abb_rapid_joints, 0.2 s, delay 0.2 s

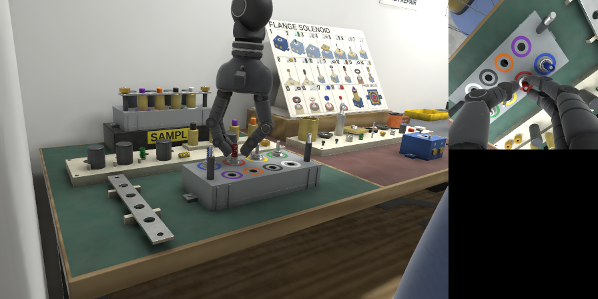R joints 116 20 -109 124 -67 12 148, 588 19 88, 4 3 -100, 70 71 5, 14, tips 0 -19 176, 15 18 178, -15 18 178. Torso joints 604. Base. Camera 55 386 268, 81 -51 -28, -52 -85 4
MoveAbsJ [116.1,20.4,-109.1,124.1,-67.3,12.2,147.6], vmax, fine, tool0;
g_MoveTo 14.3;
Set_thumb [0.0,-18.9,176.3];
Set_index [15.2,17.6,177.8];
Set_middle [-15.2,18.1,178.0];
Set_torso [604.2];
Set_base [0.0,0.0,0.0];

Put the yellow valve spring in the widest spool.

MoveAbsJ [117.4,20.5,-108.9,124.1,-67.2,13.5,147.7], vmax, fine, tool0;
g_MoveTo 14.9;
Set_thumb [0.0,-19.0,176.3];
Set_index [15.2,17.8,177.8];
Set_middle [-15.2,18.0,177.9];
